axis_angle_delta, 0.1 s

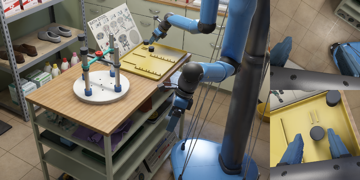R 315 -568 88, 39 -38 -84, -71 -71 -1, 52. L 379 450 231, 30 4 -95, -24 -96 -12, 94. Base. Camera 595 1431 1047, -6 -83 -56, -100 8 -1

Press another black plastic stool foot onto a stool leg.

right position: -0.2 -0.3 -1.2; rotation: 0.04 0.23 -0.97 0.6
left position: 0.0 0.0 0.0
base: 0.0 0.0 0.0
